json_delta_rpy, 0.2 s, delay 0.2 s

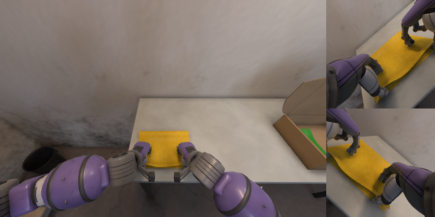R 337 -88 844, 0 0 -100, 99 16 0, 49, tips 15 15 125, 24 79 126, 6 79 125, -10 40 66. L 339 78 844, 0 0 -100, -98 18 0, 49, tips 15 -14 124, 23 -79 125, 6 -79 125, -10 -40 66. Base. Head 0 46. Camera 134 0 1385, 70 0 -72, 0 -100 0

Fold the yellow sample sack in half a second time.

{"right": {"position": {"x": -21.8, "y": -1.2, "z": 2.8}, "rotation": {"roll": 0.0, "pitch": 0.0, "yaw": 1.5}}, "left": {"position": {"x": -21.3, "y": 2.1, "z": 1.8}, "rotation": {"roll": 0.4, "pitch": -0.1, "yaw": -1.5}}}
